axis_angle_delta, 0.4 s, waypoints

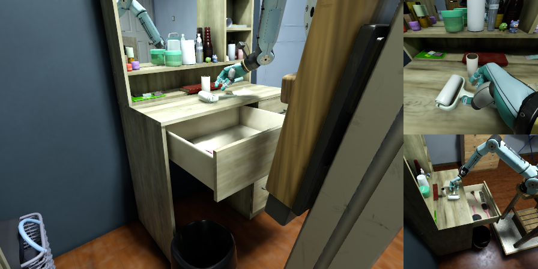R 859 -323 812, 20 60 -77, 97 -20 10, 26, tips 15 19 124, 15 75 125, 6 44 75, -10 40 66, -22 39 59. Camera 49 384 1002, 75 -55 -37, -60 -80 -4

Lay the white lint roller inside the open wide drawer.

position: 0.2 0.6 -1.0; rotation: 0.11 0.06 0.99 0.2; thumb: 0.0 0.0 0.0; index: 0.0 -0.1 0.0; middle: 0.1 0.0 0.0; ring: 0.0 0.0 0.0; little: 0.1 -0.1 0.0
